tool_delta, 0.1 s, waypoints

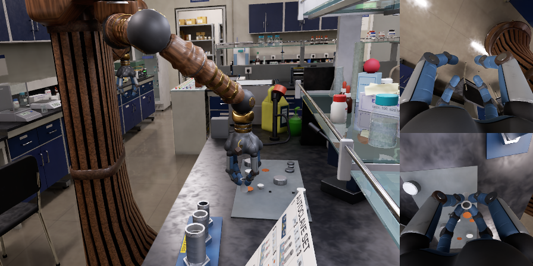R 136 491 1091, 1 100 0, -49 1 87, 20, tips 0 -20 178, 20 0 178, 0 20 179, -20 0 178. L -483 323 2149, 0 100 0, 92 0 -38, 60, tips 0 40 179, 39 0 178, 0 -39 178, -39 0 178. Base. Camera 606, -1 27 96, 100 4 0

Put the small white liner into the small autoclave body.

R632477463499501499485t500509495i486500492m500485492r513500493 L500500500500500500499t500500500i500500500m500500500r500500500 B500500500
